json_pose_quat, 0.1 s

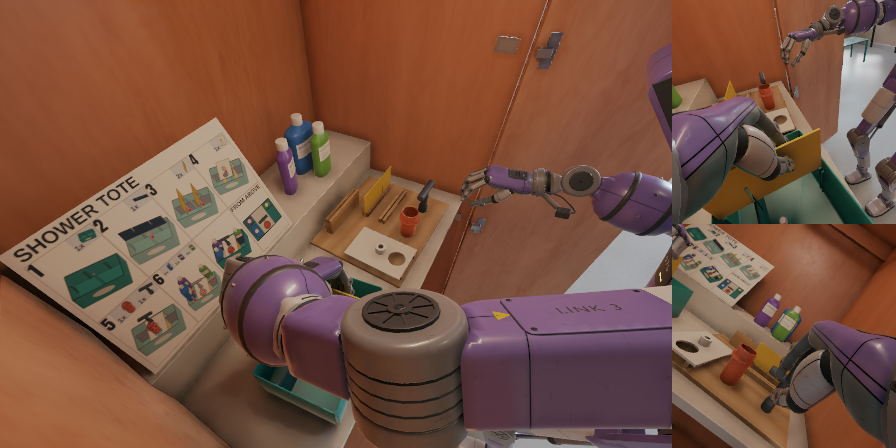R 336 -212 126, 58 10 -81, 80 13 59, 14, tips 15 33 124, 21 61 125, 4 62 125, -13 61 121. L 474 196 143, -39 -8 -92, 1 100 -9, 0, tips 15 -41 124, 21 -55 125, 3 -54 125, -12 -51 122. Base. Camera 302 445 697, 39 -55 -74, -86 -51 -7
{"right": {"position": [0.336, -0.212, 0.126], "rotation": [0.200, 0.614, 0.726, 0.237], "gripper": 0.014, "thumb": [0.015, 0.033, 0.124], "index": [0.021, 0.061, 0.125], "middle": [0.004, 0.062, 0.125], "ring": [-0.013, 0.061, 0.121]}, "left": {"position": [0.474, 0.196, 0.143], "rotation": [0.201, -0.013, -0.979, 0.044], "gripper": 0.000, "thumb": [0.015, -0.041, 0.124], "index": [0.021, -0.055, 0.125], "middle": [0.003, -0.054, 0.125], "ring": [-0.012, -0.051, 0.122]}, "base": [0.000, 0.000, 0.000]}

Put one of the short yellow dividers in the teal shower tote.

{"right": {"middle": [0.004, 0.061, 0.125]}, "left": {"position": [0.474, 0.197, 0.138], "thumb": [0.016, -0.055, 0.119], "index": [0.020, -0.047, 0.122], "middle": [0.003, -0.053, 0.124], "ring": [-0.012, -0.048, 0.120]}}
